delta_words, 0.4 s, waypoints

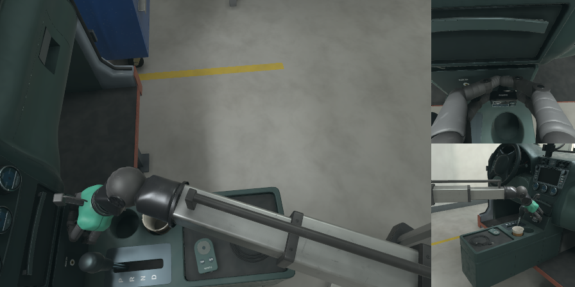R -331 709 185, -66 75 -5, -8 0 100, 0, tips 18 -9 138, 18 1 135, -18 29 146, -18 -29 146. Camera 805, -1 88 48, 100 2 0

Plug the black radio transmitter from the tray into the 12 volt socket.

R right 0 open 16t500488505i500515508m500480494r500521494
